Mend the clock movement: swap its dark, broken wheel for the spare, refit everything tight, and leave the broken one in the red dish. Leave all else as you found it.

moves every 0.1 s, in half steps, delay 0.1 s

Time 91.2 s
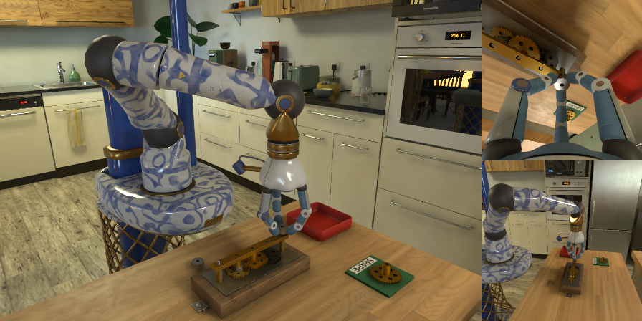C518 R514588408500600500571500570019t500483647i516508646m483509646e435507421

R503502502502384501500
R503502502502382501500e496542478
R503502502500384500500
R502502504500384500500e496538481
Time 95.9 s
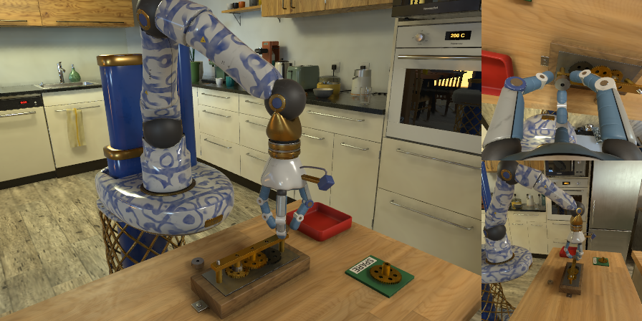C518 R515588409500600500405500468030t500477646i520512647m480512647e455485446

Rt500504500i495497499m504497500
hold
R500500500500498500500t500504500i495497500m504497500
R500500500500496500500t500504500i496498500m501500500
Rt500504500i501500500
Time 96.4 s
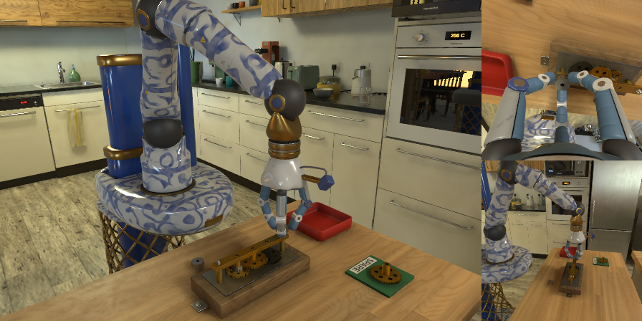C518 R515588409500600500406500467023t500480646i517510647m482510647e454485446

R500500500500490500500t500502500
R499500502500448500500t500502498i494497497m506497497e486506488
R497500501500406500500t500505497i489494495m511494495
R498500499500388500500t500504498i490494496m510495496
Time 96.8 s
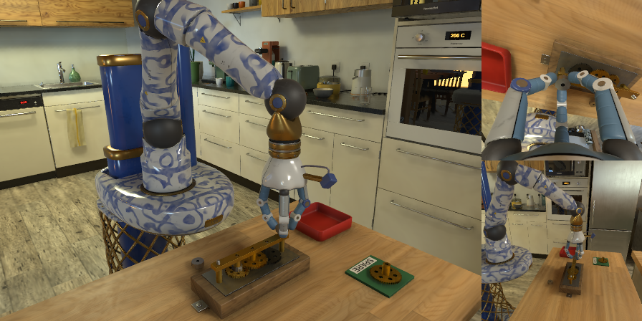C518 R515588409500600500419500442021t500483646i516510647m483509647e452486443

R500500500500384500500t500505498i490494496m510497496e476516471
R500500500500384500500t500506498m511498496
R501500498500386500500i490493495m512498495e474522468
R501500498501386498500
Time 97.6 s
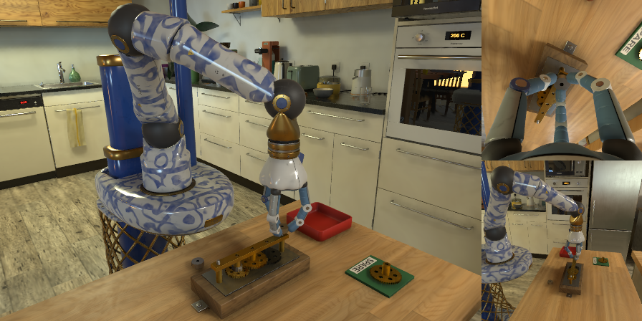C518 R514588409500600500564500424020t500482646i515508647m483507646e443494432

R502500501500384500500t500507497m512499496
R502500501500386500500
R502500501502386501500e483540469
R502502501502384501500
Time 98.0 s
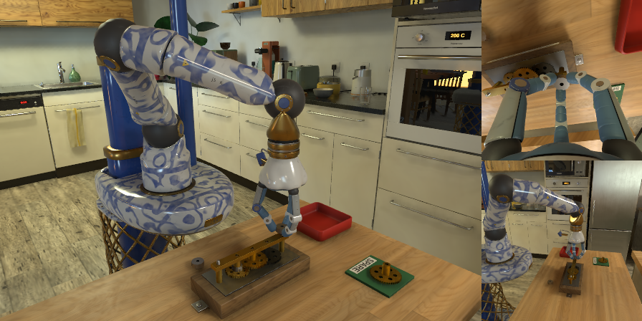C518 R514588409500600500600500501020t500482646i516508647m484508646e438501425

R502502501500382500500e486542471
R502500501500384500500
R502502501502384501500
R501502503502384501500e492542476
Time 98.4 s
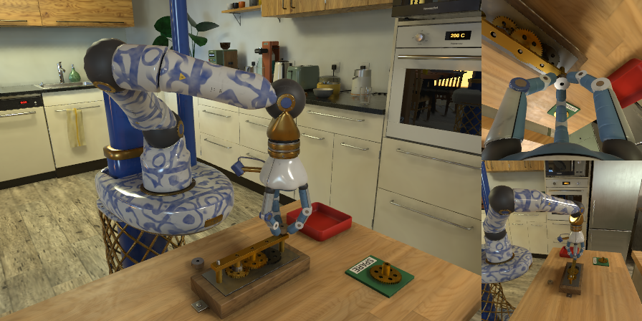C518 R515587408500600500553500585020t500483646i517508647m485509646e435512418

R499500502500384500500
R499500502500384500500i488496495m509498496
R501500503500384500500e497536483
R499498502502384501500
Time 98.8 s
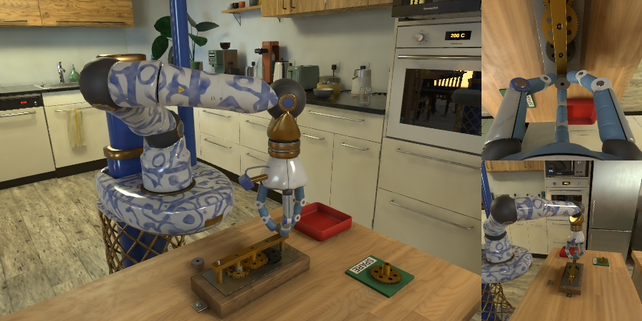C518 R515587408500600500479500598020t500483646i517508647m485509646e434518415

R499498502502392501500e497534486
R499498502500434500500
R500498500500478500500
Rt500505498i489496495m508498497
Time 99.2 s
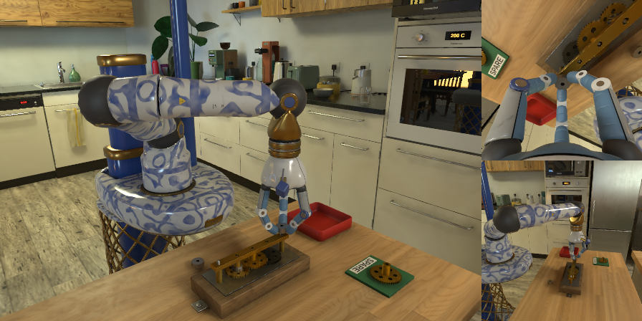C518 R515587408500600500419500559020t500483646i517508647m485509646e433524412

R499500502500500500500t500504499i490497496m507498498
Rt500503499
R500498500m507499497
R500492500t500504498i489496495
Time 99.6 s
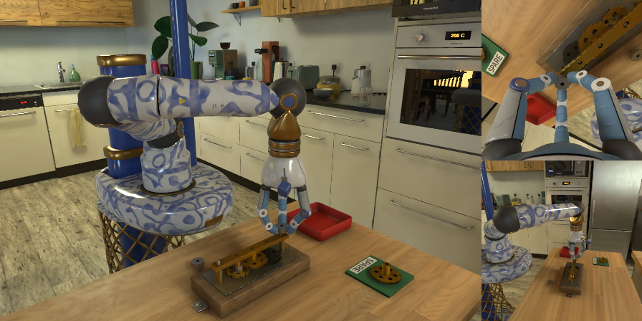C518 R515587409500600500418500558020t500482646i517509647m484509647e433524412

R499486502500504500500i491497496m506499497
R493484507500518500500t500503499
R488486511500536500500
R487492513500558500500e486480510
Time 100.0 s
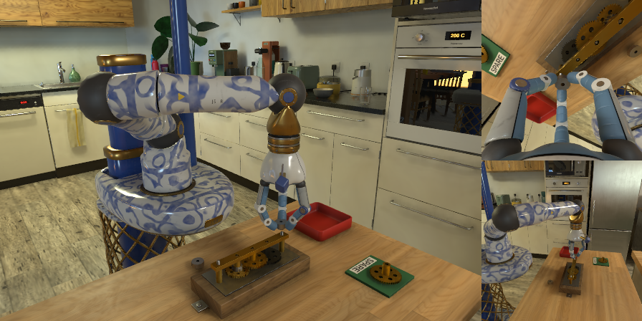C518 R514585409500600500422500563020t500483646i516509647m484509647e433522413

R487498513500578500500e487476513
R483504518500588500500t500504498i489496495m508498497e483468518
R474506524500594500500m509498497e477464523
R470506526500596500500t500505498e476460527
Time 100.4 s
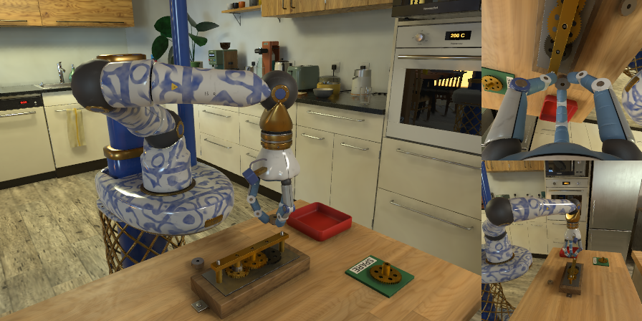C518 R510584413500600500475500597020t500483646i516509647m484509646e428514417

R472506527500596500500e480458530
R473506525502594501500e483458532
R474506524502594501500e486458534
R478508521500596500500e491456535
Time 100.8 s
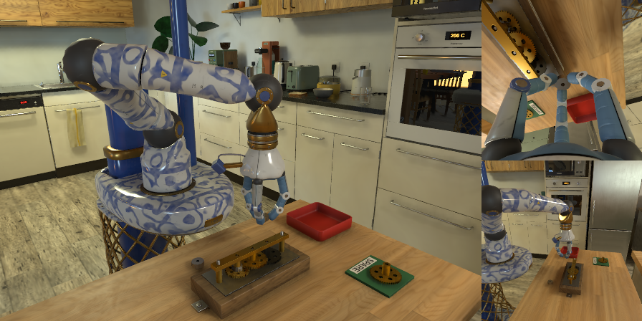C518 R504586419500600500545500589020t500483646i516510647m484510647e424505424

R479510520500594500500e497456537
R483510518500594500500e501458537
R485512514500594500500e507460539
R484516513500594500500e513462538
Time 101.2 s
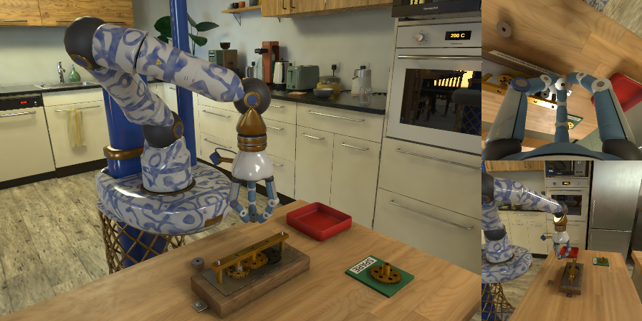C518 R500588423500600500589500545020t500483646i516510647m484510647e424498431

R483522515500594500500e516464537
R485530514500596500500e524466533
R490534510500594500500
R494534505500590500500
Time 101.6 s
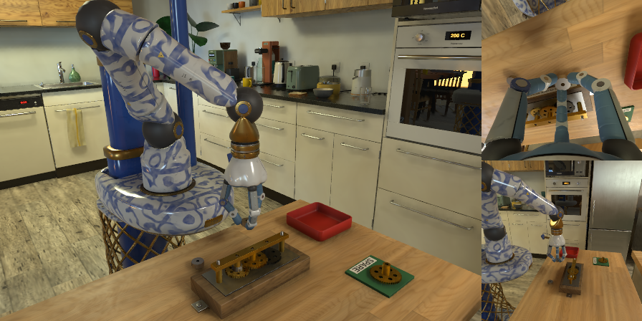C518 R496594426500600500597500474020t500483646i516510647m484510647e428489439

R495534504500584500500
R499534502500558500500
R500534500500530500500t501503499e516508487
R500528500
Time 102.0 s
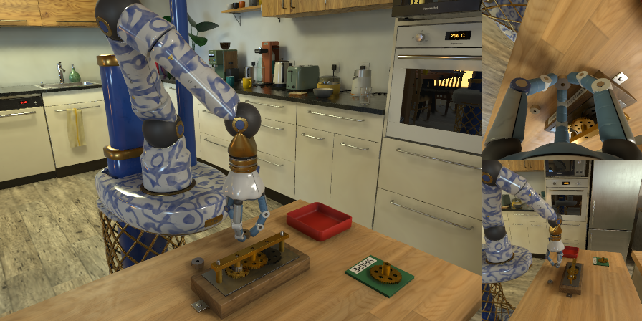C518 R495603427499600500564501423020t500483646i516510647m484510647e436487441

R500520500
R500510500t501502499i490496496m508498497
Ri492497496m507499497
Ri491496496m507498497
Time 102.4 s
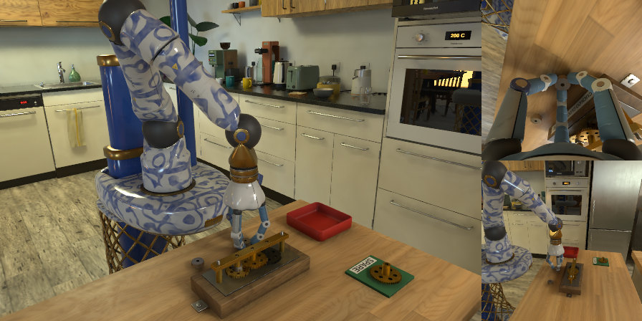C518 R495606427500600500562501422020t500483646i516509647m484509647e437488439

R500502500500500500500t501503499i490496496m508498497
Rt501504498i489496495m509498496
Rt500503499i491497497m507498498
Rt500501500i497499499m502499499
Rt500499500i501500500m499500500
R500500500t500498500i501501500m499501500
Rt500498500i502501500m499501500
Rt500497500i502501500m498502500
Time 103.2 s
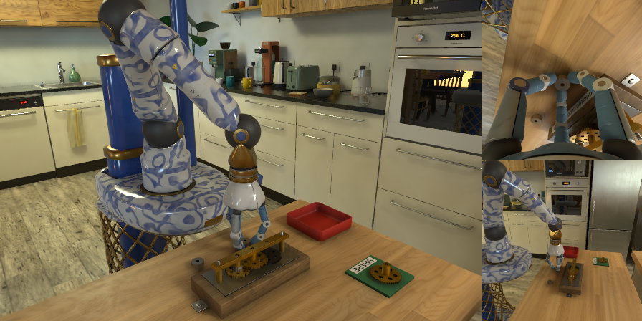C518 R495606427500600500562500422023t500481646i518510647m482510647e437488439

R500498500t500494500i505503500m495503500
R500494500t500489500i509505500m491506500
R500488500t500485500i513508500m487508500
R498480499t500484500i514508500m486508500
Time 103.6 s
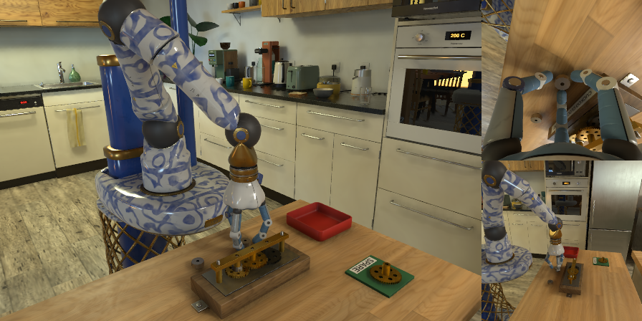C518 R495605427500600500562500422038t500473646i524513647m477514647e437488440

R498470499
R501456498
R502442494e476484527
R503430471
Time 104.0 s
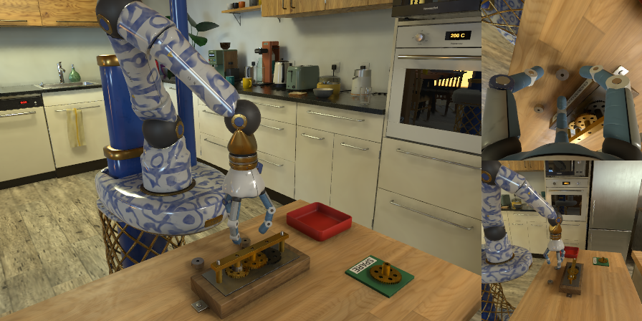C518 R495596426500600500562500422065t500459646i535520647m465520647e433484446

R507426444
R512446419
R514470401
R515488396500500500500e506542438
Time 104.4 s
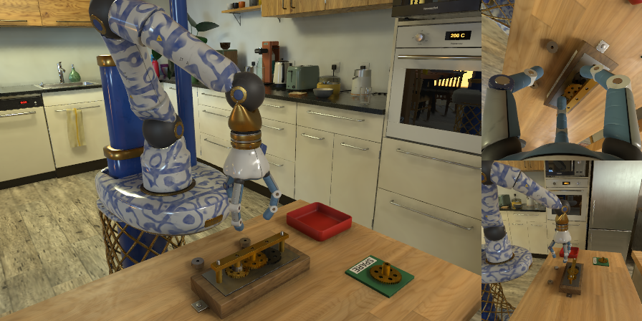C518 R498584409500600501562501422066t500459646i536520647m464520647e432487442

R513500407
R506514441
R502524475
R503516492
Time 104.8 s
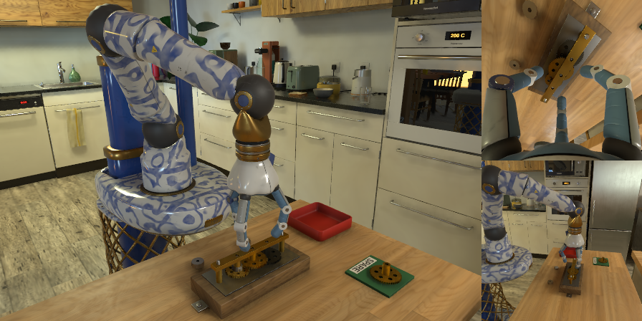C518 R500585396500600501562501422066t500459646i536520647m464520647e433493433

R501506498
hold
hold
R500514500t500502500i497498500m502499500
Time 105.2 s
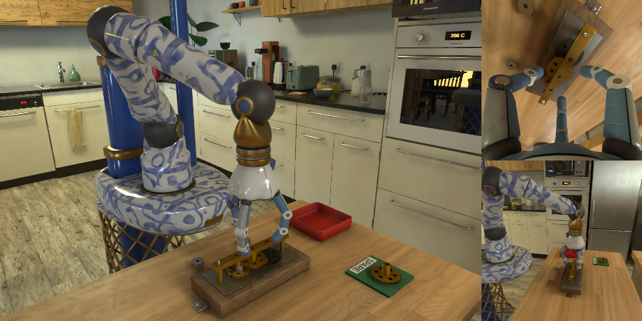C518 R500587396500600500562500422066t500459646i536520647m464520647e434494432

R500528500t500508500i492496500m507496500
R500528500t500511500i489494500m510494500
R500522500t500511500i489494500m511494500
R500514500t500511500i489493500m511494500
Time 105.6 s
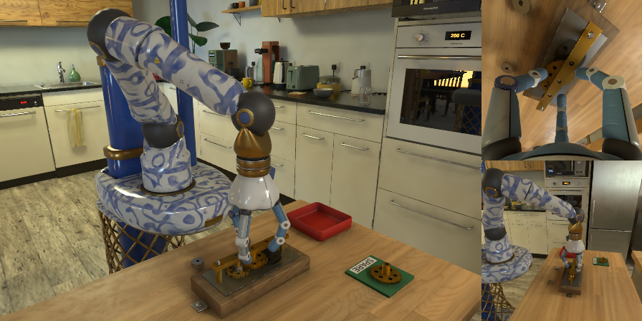C518 R500592396500600500562500422049t500468646i528516647m471516647e434495431

Rt500511501i489493500m511494500
Rt500511501i490494500m511494500
Rt500505500i494497499m505497500
Rt500501499i500500499m505497499
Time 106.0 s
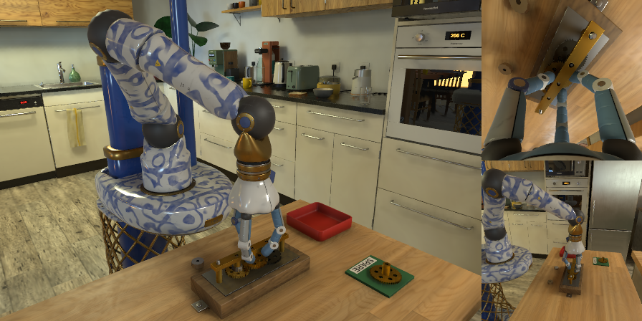C518 R500593396500600500562500422024t500479648i517510648m483511647e435496430

Rt500505497i495496497m503497497
Rt500509497i492493496m507494496
Rt500509497i491493496m507494496
Rt500509497
Ri495493497m505494497
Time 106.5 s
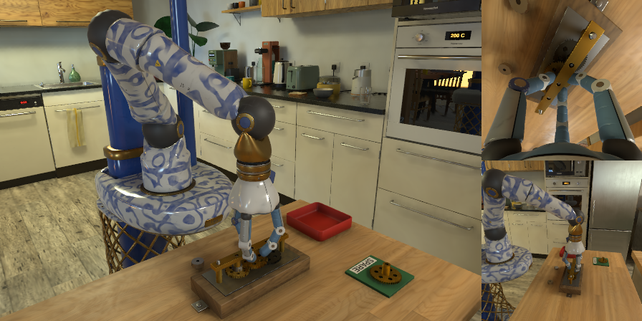C518 R500593396500600500562500422020t500480647i514510646m486510646e435496430

Ri497493497m504494497
hold
hold
R500496500
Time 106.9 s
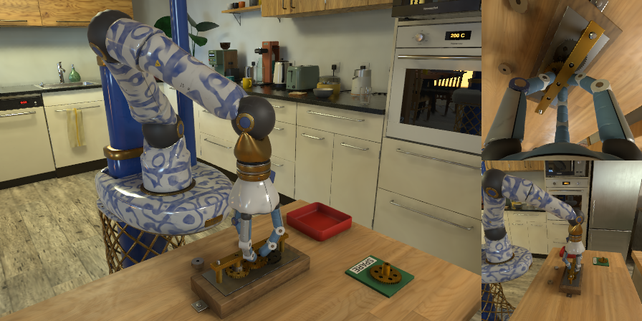C518 R500593396500600500562500422019t500480647i513509646m487510646e435496430

R500490500i497493498m502494498
R499484502
R499482502
R500480500
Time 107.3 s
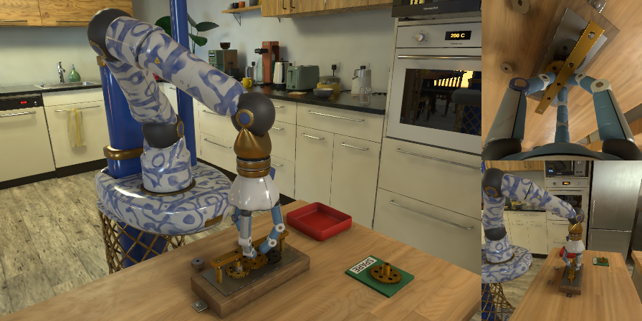C518 R500591396500600500562500422019t500480647i513509646m486510646e434495431

R500478500t500509496i498492497m502493498e494496505
R500482500e493498503
R500488500
R500492500
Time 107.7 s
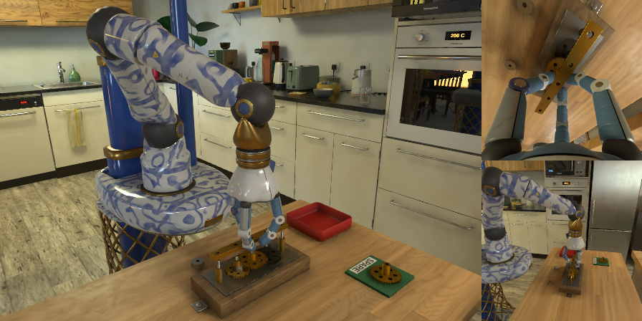C518 R500587396500600500562500422019t500479647i513508646m486509646e434494432

hold
Ri499494499m501494499
hold
R499498502
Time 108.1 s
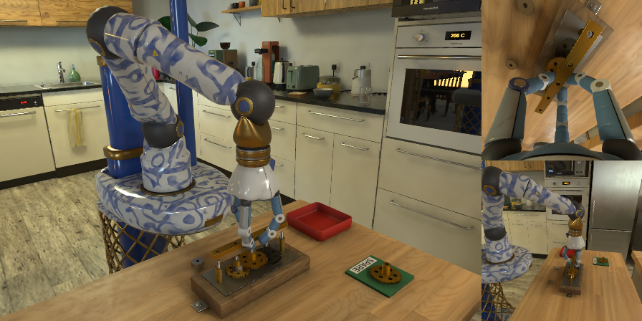C518 R500587396500600500562500422019t500479647i514508646m486509646e434494432

R495494507
R489494517
R474502535500502500500
R461510551
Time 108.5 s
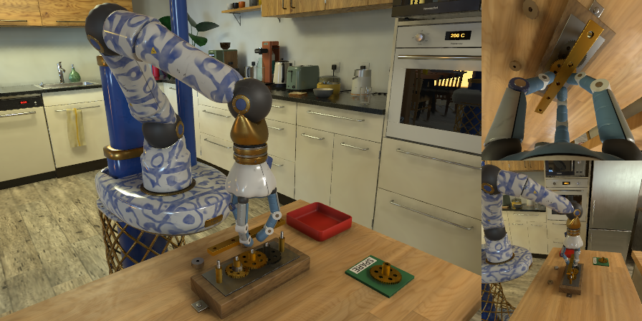C518 R498586398500600500562500422019t500479647i514509646m486509646e433493434

R452516564e467472545
R448526569e468474543
R457544556e483486525
R472558537e497502498
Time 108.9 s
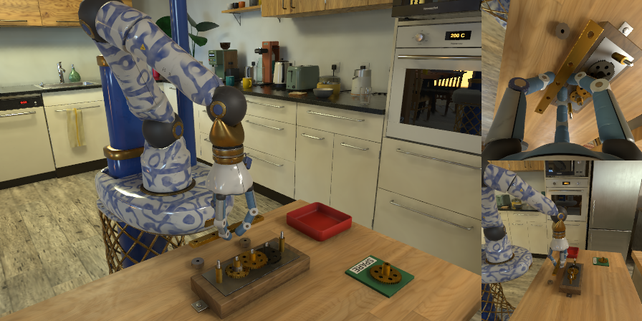C518 R487592412500600499561499421019t500479647i514508646m486509646e426486443

R486556517502502501500
R494542505
R500528500500500500500
R500518500
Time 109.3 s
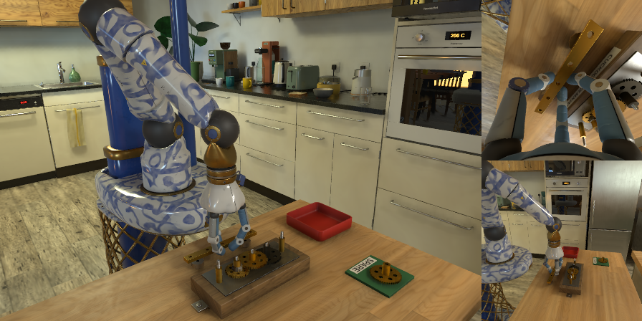C518 R485603415500600500561500421019t500479647i514508646m486509646e428488440

R500508500
hold
R500500500
hold
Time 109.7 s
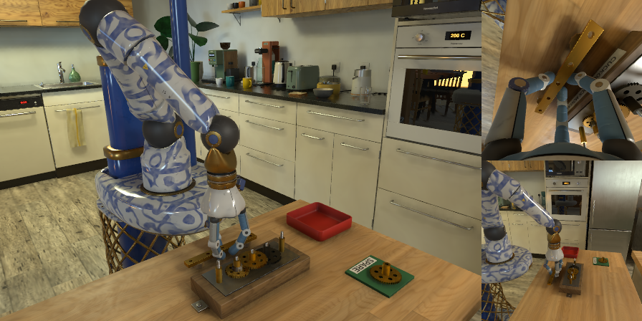C518 R485605415500600500561500421019t500479647i514509646m486509646e428489440

Rt500508497i498495499m501496499
Rt500503499i500498499m500498499
Rt500499500i501500500m499500500
Rt500499500i502501500m499500500
Rt500498500i502501500m498501500
Rt500498500i503501500m497501500
R500498500t500495499i507503500m493503500
R500494500t500493499i509504500m491504500
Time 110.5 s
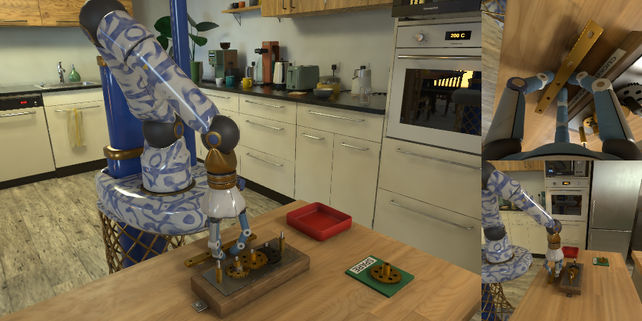C518 R485605415500600500561500421024t500476648i515510646m485510646e428489440

R500488500t500496499
R500480500
R500472500t500501500
R500462500
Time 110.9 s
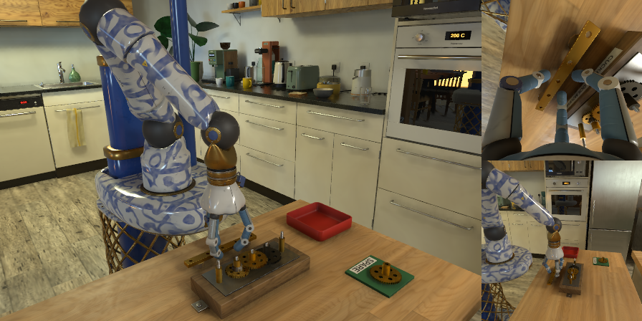C518 R485601415500600500561500421040t500471647i524514646m476514646e427487443

R503452495e487488523
R514438483e489492517
R524432468
R539450449500498500500
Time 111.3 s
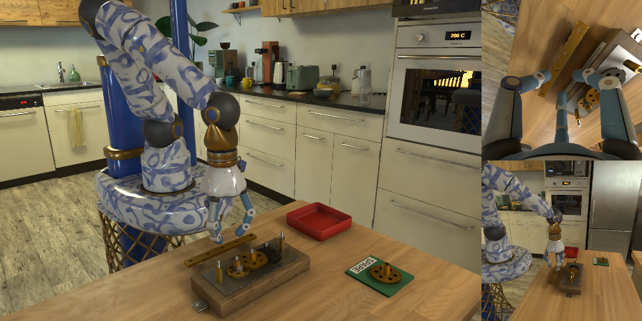C518 R486591414500600500561500421040t500472647i524514646m476514646e425485446

R551472436
R551492433
R544504443e528538444
R526514465e516530462
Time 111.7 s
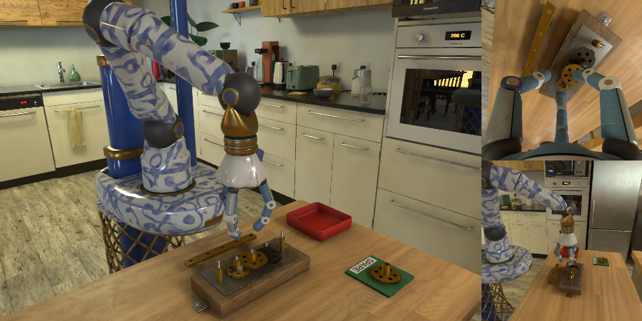C518 R496584401500600500562500421040t500472647i524514646m476514646e431489438

R510520485e510516482
R501514498
hold
hold
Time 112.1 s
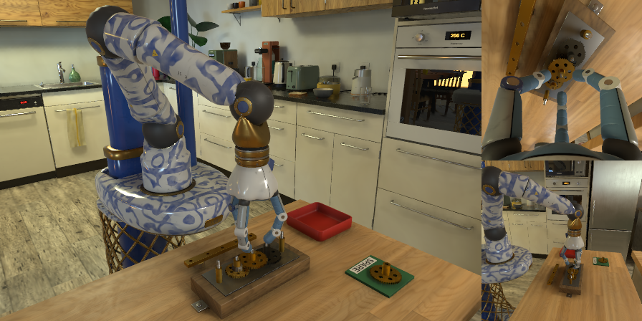C518 R499587397500600500562500421040t500472647i524514646m476514646e433494433

hold
R500506500t500505500i496498500m503498500
R500516500
R500524500t500505500i496498500m503498500
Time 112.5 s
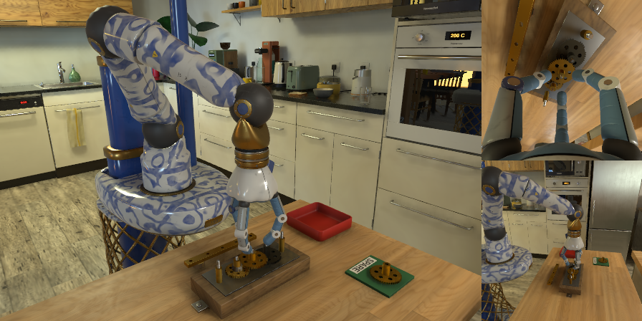C518 R499588397500600500562500421037t500474647i523513646m477514646e433494433

R500528500t500505500i496497500m503498500
R500524500t500505500i496497500m503498500
R500516500t500505500i496497500m503498500
R500508500t500505500i496498500m503498500
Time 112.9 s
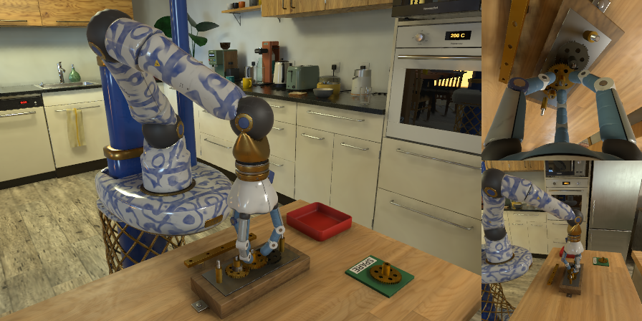C518 R499594397500600500562500421025t500481647i518510647m481511646e434496430

Rt500505500i496498500m503498500
Rt500505500i496498500m504498500
Rt500505500i496498500
Rt500501500i496498500m504498500
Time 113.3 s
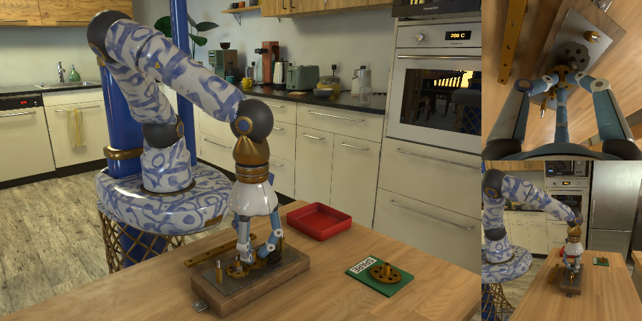C518 R499594397500600500562500421015t500486647i513508647m485509646e434496430

Rt500499499i496497500m504498500
Rt500499499i495497500m504498500
Ri495497500m504498501
Rt500501500i498499499m501500500
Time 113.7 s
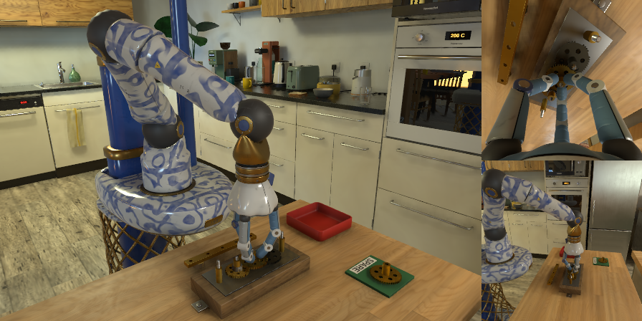C518 R499594397500600500562500421011t500485647i510505648m487507647e434496430

Rt500505498i495497496m505497497
Rt500508497i491495494m508495494
R500494500t500507497
R500484500i491496496
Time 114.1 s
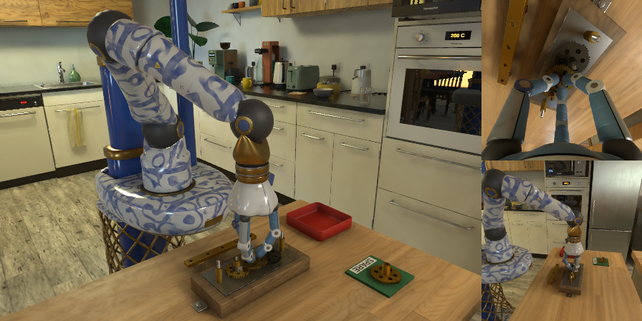C518 R499594397500600500562500421009t500487646i510504646m488507646e434496430

R500474500m507496496
R500468500t500504498i493498497m506496497
R500464500i493498496
R500458500t500505498
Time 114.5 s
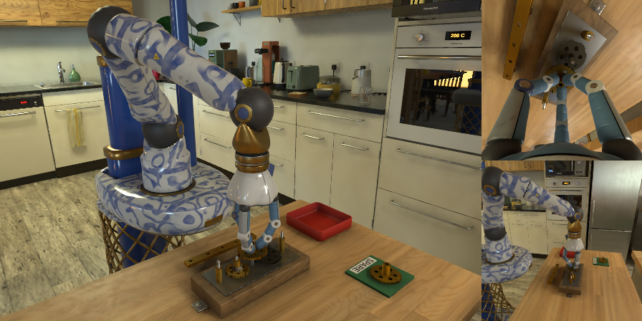C518 R499588397500600500562500421009t500487646i509505647m488507646e434493433

R500454500t500506497i492497495m508496496e492490512
R501456506i492497496
R506474526
R514492551
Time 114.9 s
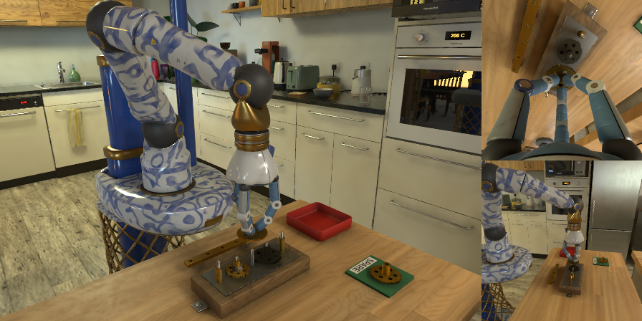C518 R500580398500600500561499421009t500487646i509505646m488507646e433491436

R521506572
R526514586
R526518593e515480525
R526518593e516484523
